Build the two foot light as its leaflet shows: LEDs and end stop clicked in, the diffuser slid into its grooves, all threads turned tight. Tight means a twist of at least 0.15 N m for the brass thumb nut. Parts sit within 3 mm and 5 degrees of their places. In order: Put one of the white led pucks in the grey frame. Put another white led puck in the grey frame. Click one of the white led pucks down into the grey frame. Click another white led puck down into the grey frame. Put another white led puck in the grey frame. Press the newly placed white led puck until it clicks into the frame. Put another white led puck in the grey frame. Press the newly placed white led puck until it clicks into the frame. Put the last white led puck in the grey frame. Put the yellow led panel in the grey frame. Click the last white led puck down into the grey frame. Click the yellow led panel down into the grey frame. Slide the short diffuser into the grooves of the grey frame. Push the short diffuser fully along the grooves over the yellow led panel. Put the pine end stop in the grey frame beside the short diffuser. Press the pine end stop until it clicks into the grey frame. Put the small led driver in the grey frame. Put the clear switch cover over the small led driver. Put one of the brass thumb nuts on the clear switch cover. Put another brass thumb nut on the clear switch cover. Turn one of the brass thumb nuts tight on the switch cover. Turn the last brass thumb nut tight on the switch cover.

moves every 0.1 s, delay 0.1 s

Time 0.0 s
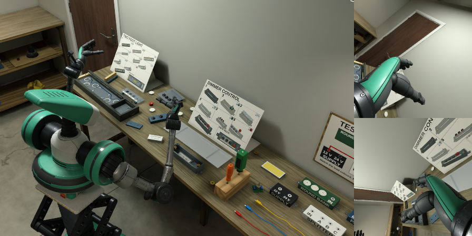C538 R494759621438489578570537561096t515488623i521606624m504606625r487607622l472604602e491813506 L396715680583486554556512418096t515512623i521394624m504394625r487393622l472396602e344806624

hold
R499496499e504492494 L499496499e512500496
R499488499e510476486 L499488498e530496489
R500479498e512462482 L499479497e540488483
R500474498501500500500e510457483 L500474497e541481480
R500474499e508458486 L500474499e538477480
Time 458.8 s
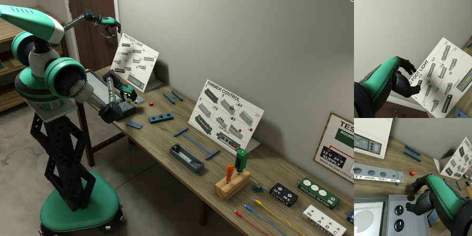C538 R429816698500600500596500529037t515521624i524573625m507573625r490541564l478540557e422773606 L400743789524594525412532466040t515481624i523426625m506426626r490460566l478461560e294740746

R500499499500449500500r500499501l501500501
R500499499501449500500e524472471
R500499499501449501500l501499501
R501499499500450501500
R501499500501451501500
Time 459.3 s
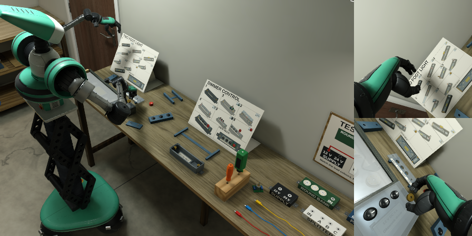C538 R429816697501600499535501594037t515521624i524573625m507573625r490540566l479540559e435760591 L400743788524594526412532466040t515481624i523426625m506426626r490460566l478461560e294740746

R502499501501454501500e516476508
R502499501501456501500
R502499500500456500500
R500499500500453501500
R500499501500450501500
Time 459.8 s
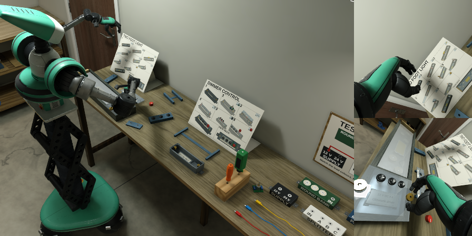C538 R430816697501600499453501588037t515521624i524573625m507573625r490540566l479539560e442751596 L401743788524594526412532466040t515481624i523426625m506426626r490460566l478461560e294740746

R500499501501449501500
R500499501500449500500
R499500501500449500500
R499500501500458500500
R500499500499478500500
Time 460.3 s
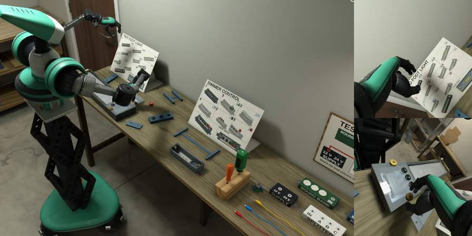C538 R430816698500600501401500515037t515521624i524573625m507573625r490540566l479539560e438750619 L401743788524594526412532466040t515481624i523426625m506426626r490460566l478461560e294740746

R500499499499493499500
hold
R500500499
hold
hold
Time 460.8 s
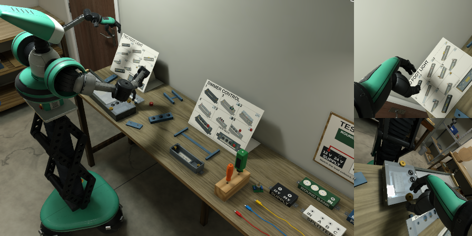C538 R430816698500600500400500495037t515521624i524573625m507573625r490540566l479539560e436749625 L400743788524594526412532466040t515481624i523426625m506426626r490460566l478461560e294740746

hold
hold
R500503499t500502500i500499500m500498500
R500506498t500504500i500496500m500495500
Rt500504500m500495500
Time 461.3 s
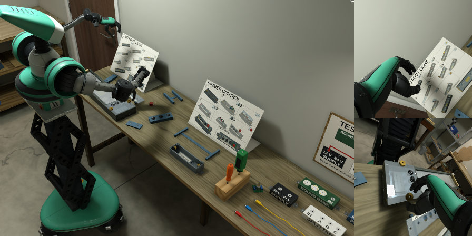C538 R430816698500600500400500495036t515521624i524573625m507573625r490540566l479539560e436749625 L400743788524594526412532466040t515481624i523426625m506426626r490460566l478461560e294740746

R500501500t500504500i500496500m500495500
Rt500503500i500496500m500495500
Rt500503500i500496500m500495500
Rt500503500i500496500m500495500
Rt500504500i500496500m500495500
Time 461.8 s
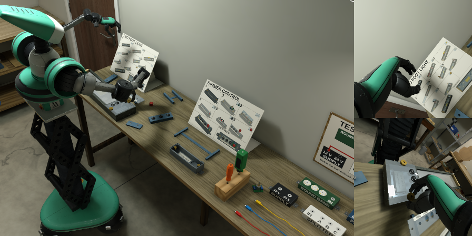C538 R430818697500600500400500495023t515527624i524566625m507564625r490540566l479539560e435750625 L400743788524594526412532466040t515481624i523426625m506426626r490460566l478461560e294740746

Ri500496500m500500499
Rt500501500i499500500m500498499
Rt501512496i499495498m499492497r500501499l500500499
Rt502522492i498490496m499487495r500500497l500500497
R501500499500503500500t502522492i499489496l501500497e503497497
R500500499500518500500m500488495r500500497
R500499499500531500500r500500497l501501497
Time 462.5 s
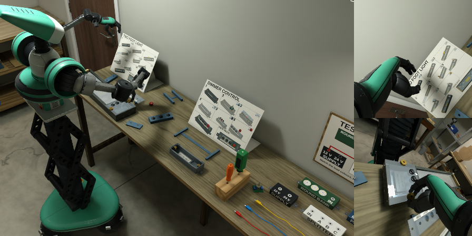C538 R430818697500600500400500496016t516531624i523563625m506561625r490540564l479539557e436749625 L400743789524594525412532466040t515481624i523426625m506426626r490460566l478461560e294740746

R500499499500523500500r500500497
R500499499500509500500t502525491i498488496m499486494r500500497l500500498
Rt503528489i497487496m499484493r500500497l500500498
Rt504531487i497485495m498483492l500500498
R500499499500503500500r499501498l500501498
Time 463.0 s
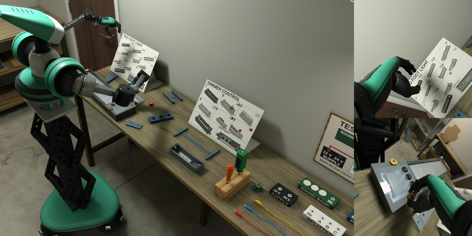C538 R430818697500600500404500526016t515531624i524562625m507562625r491540559l479540553e438751616 L400743788524594526412532466040t515481624i523426625m506426626r490460566l478461560e294740746

R500500499500517500500
R500500500500530500500t502524491i498489496m501488494r500501499l500501499
R500499500501524500500t502521492m502489495r500501499l500501499
Rt502525491i498488496m501488494
Rt502523491i499489496r500501499
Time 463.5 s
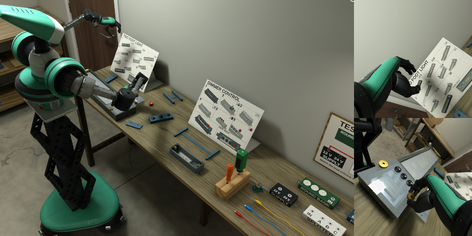C538 R430818697500600500416500554016t515531624i523562625m506561625r490541557l479541551e440752607 L401743788524594526412532466040t515481624i523426625m506426626r490460566l478461560e294740746

Rt502525491i499488496r500502499
R500499500500503500500t502522492i498490497m500489495e502497498
R500500499500517500500e504497485
R500500499500530500500
R499499499500523501500
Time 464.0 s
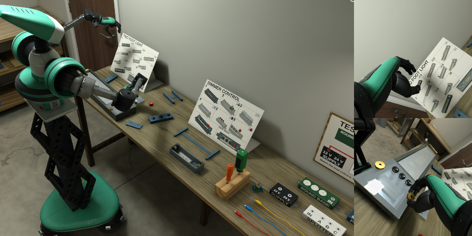C538 R430818697500600500423500563016t515531624i523563625m507561625r490543556l478541551e441751604 L401743789524594525412532466040t515481624i523426625m506426626r490460566l478461560e294740746

R499499500500509501500t502523492i499488496m499487495
Rt503526490i498487495m499485493
Rt503528489i498486495
Rm499485493
Rt503525490i498489496m499487494
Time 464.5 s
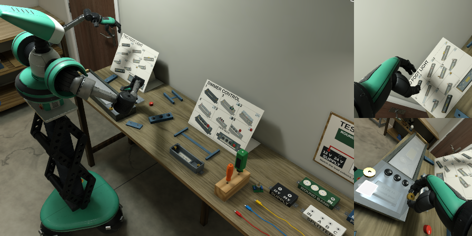C538 R430818697500600500437500578016t515531624i524562625m506561625r490543556l478541551e441751599 L401743788524594526412532466040t515481624i523426625m506426626r490460566l478461560e294740746

Rt503522492i498490497m499488495
R500499500500509500500
R500500500500526499500
R499499500500529500500
R499499500501516500500
Rt502525491i498488496m500487494
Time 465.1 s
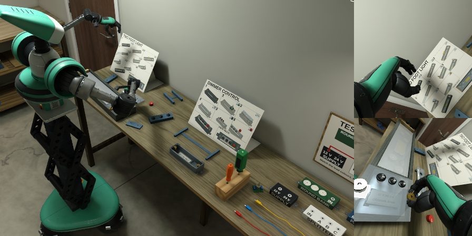C538 R430818697500600500463500593016t515531624i524562625m506561626r490543556l478541551e442751594 L400743788524594526412532466040t515481624i523426625m506426626r490460566l478461560e294740746

Rt503528489i498487495m500486493
hold
R499499500500509500500t502524491i498489496m499488494
R499500499499525500500t502522492i498490497m499489495
R499500499500529500500t503525490i498489496m500488494
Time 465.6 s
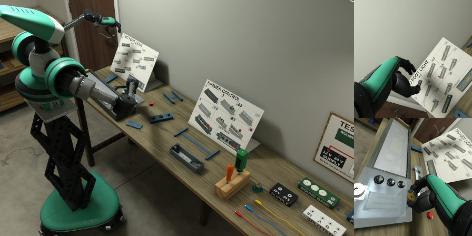C538 R430818697500600500474500596016t515530624i524562625m506561625r490543556l478541551e442751593 L401743788524594525412532466040t515481624i523426625m506426626r490460566l478461560e294740746

R500499500500517500500t503528488i498487495m500486493
Rt504531486i498485494m499484492
R499500500500501500500t505531487
hold
Rt504526490i497488496m501486494
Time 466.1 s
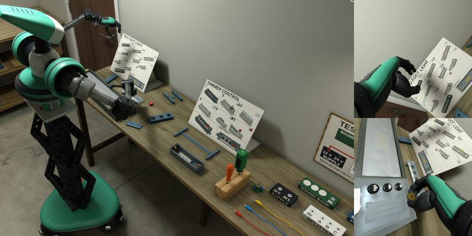C538 R430818697500600500495500600015t514531624i525561625m505561625r490543556l478541551e440753591 L401743788524594526412532466040t515481624i523426625m506426626r490460566l478461560e294740746

R499500500500508500500t505529488i497487495m501485493
R499500500499524500500
R500499500500529500500t505531486i497486494
R500499500501518500500
hold
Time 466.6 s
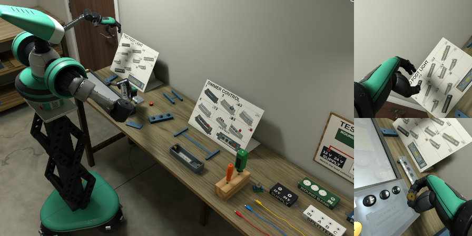C538 R430818697500600500524500597015t514531624i524561625m507561625r490543556l478541551e438756590 L401743788524594526412532466040t515481624i523426625m506426626r490460566l478461560e294740746

R500499500500501500500
hold
R500499500500506500500
R499499500500518500500e495507505
R499499500500522500500t507531487m498484492
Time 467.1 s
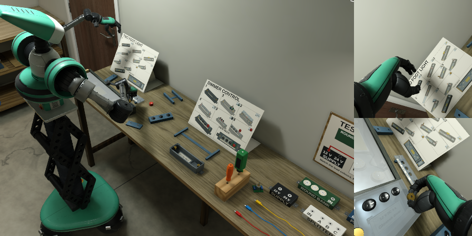C538 R430818697500600500532500595015t514531624i524562624m507561625r490543556l478541551e437758590 L401743788524594526412532466040t515481624i523426625m506426626r490460566l478461560e294740746

R500499501500513500500
hold
hold
R500499500500518500500
R500499501500532500500
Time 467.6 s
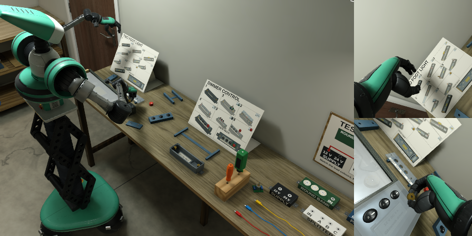C538 R430818697500600500549500587015t513531624i524562624m505560625r490543556l478541551e435760592 L400743788524594526412532466040t515481624i523426625m506426626r490460566l478461560e294740746

R500499501500525500500
hold
Rt511531487i497485495
hold
R499499501500502500500
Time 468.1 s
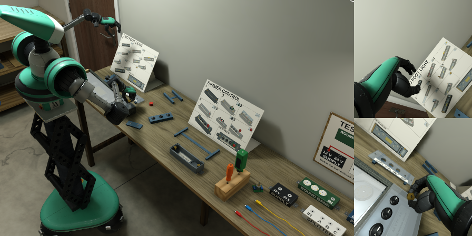C538 R430818697500600500572500569014t512531623i524562625m505559624r490543556l478541551e431765596 L400743788524594526412532466040t515481624i523426625m506426626r490460566l478461560e294740746

R499500501500513500500i497484494m501487494
R499500501500522500500
R499500502499517500500
R499500502499507500500t512531487
R499499502500502500500
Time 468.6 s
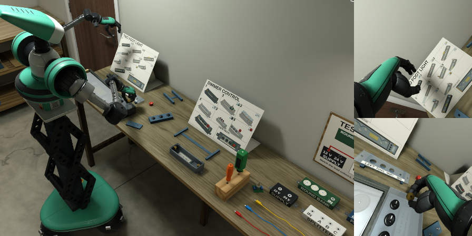C538 R430818697500600500585500552014t511531623i524562625m507559625r490543556l478541551e428768600 L400743788524594526412532466040t515481624i523426625m506426626r490460566l478461560e294740746

Rt514532486
R499500502500502500500e501499504
R499500501500513500500e496503511
R499500501500522500500
R499500502500517500500
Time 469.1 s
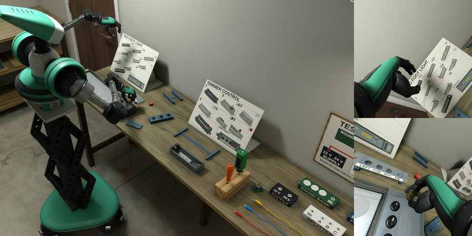C538 R430818697500600501591500541014t511531623i524562625m507559625r490543556l478541551e428769602 L401743788524594526412532466040t515481624i523426625m506426626r490460566l478461560e294740746

Rt515532486
R499500501500502500500
Rt517532485i497484493
R499500501500503501500
R499500501500513501500
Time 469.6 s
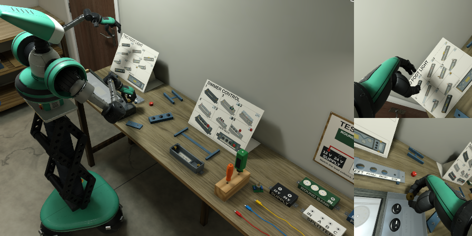C538 R430818697501600501595499531014t511531623i524562625m507559625r490543556l478541551e425771605 L401743788524594526412532466040t515481624i523426625m506426626r490460566l478461560e294740746

R499500502500522500500
R499499503500517500500t512529486i497478492m499499500
R499499504500507500500t510526489i497476491m499496499
Rt506517493i498478492
R499500502t497512495i500488496m500494498
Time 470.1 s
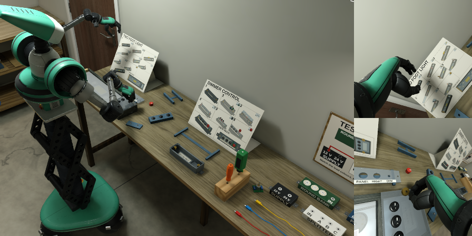C538 R430818697500600501600499508000t522551617i521556623m505546619r490543556l478541551e421773610 L400743788524594526412532466040t515481624i523426625m506426626r490460566l478461560e294740746

Rt497513494i499487495
Rt493489507i501500501m501507507r500497510l501498509
Ri501498501
R499500501t496492505i501496500
R499496501t497498502i500495500l500500502
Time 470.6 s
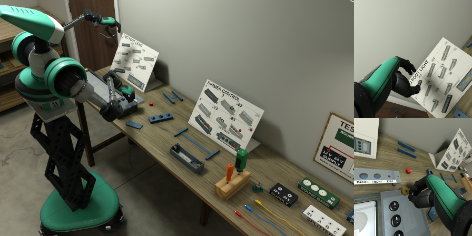C538 R430817697501600501600499508000t517544623i524558626m506548624r490540565l479539559e421773610 L400743788524594526412532466040t515481624i523426625m506426626r490460566l478461560e294740746

R499494501i500494500
Rt498500500m501500500
Rt499511495i498492496m500495497r500500498l500500498
R499500500500500500500t499508497i498493497m500496498r500500497
Rt498502499i499497498m499499499r500500497l501500497
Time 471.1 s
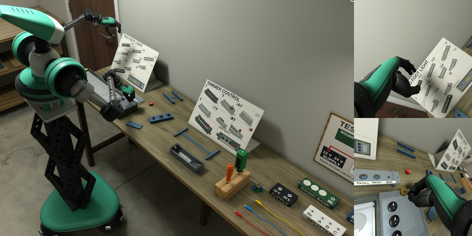C538 R430816697500600501600500508000t517545623i524554626m507549624r490540565l479539559e421773610 L401743788524594526412532466040t515481624i523426625m506426626r490460566l478461560e294740746

R500500500m499500500r500500497
Rl500500498
Rm500499500r500501498
Rl500501499
R499501500l500501499
R498503500t499502499
R498500500m500500499
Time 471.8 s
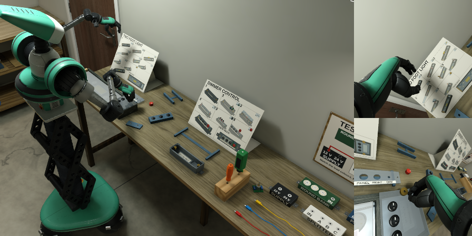C538 R430816697500600501600500508000t517544623i524554625m506549625r491541560l479540555e421773610 L400743788524594526412532466040t515481624i523426625m506426626r490460566l478461560e294740746

R499494500m500500499
R499490501m499500500
R500490500499499500500m500500501
R500492500
hold
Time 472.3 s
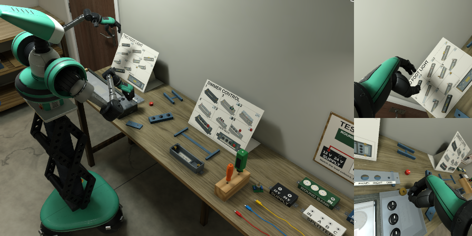C538 R430813697500600500600500509000t516544623i524554625m505549625r491541560l479540555e422772611 L400743788524594526412532466040t515481624i523426625m506426626r490460566l478461560e294740746

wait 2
Rt499501500i500498500
Rt499494501i500504501m500508501r499500502l500500501
Rt499482501i501513500m500518501r500499503l500500502
Rt499477500i500517499m500522500r500498503
Rt499483500i500514499r500499503l500500502
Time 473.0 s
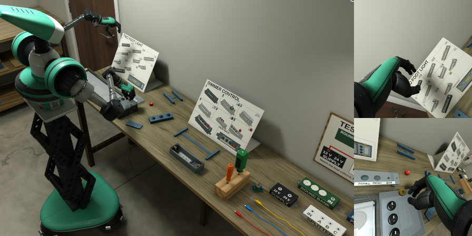C538 R430813697500600500600500509014t516533624i524562626m506562626r490540563l478540556e422772611 L400743788524594526412532466040t515481624i523426625m506426626r490460566l478461560e294740746

hold
Rl500500502
Rr500501501
Rr500501501l500499501
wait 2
Rl501500501
R500501500500499500500
R500505500500493500500
